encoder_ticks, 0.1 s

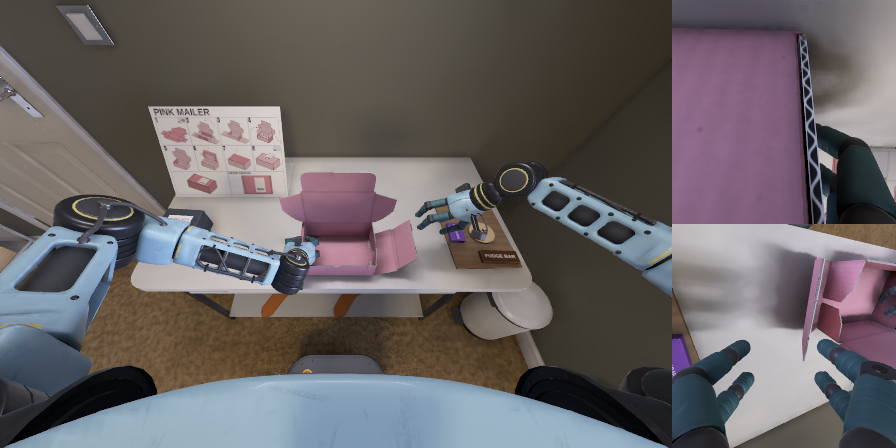R joints 52 71 -64 103 95 -63 -68, 478 -265 134, 16 43 -89, -7 90 42, 63, tips 18 -40 131, 19 40 131, -19 40 131, -19 -39 131. L joints 74 30 -122 112 10 -73 25, 467 96 33, 71 0 -70, -1 100 0, 7, tips 18 14 129, 19 -9 128, -19 -9 128, -19 13 129. Torso joints 698. Base. Head 0 55. Camera 124 -2 637, 57 0 -82, 0 -100 0
2643,2851,1318,3217,3130,1335,1277,63,18,-40,131,19,40,131,-19,40,131,-19,-39,131,2889,2394,654,3322,2159,1222,2337,7,18,14,129,19,-9,128,-19,-9,128,-19,13,129,698,0,0,2048,2048,2675

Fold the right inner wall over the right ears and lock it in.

2641,2850,1317,3215,3129,1337,1276,64,18,-40,131,19,40,131,-19,40,131,-19,-40,131,2879,2389,647,3312,2130,1215,2350,4,18,13,129,19,-6,127,-19,-5,127,-19,7,127,697,0,0,2048,2046,2674
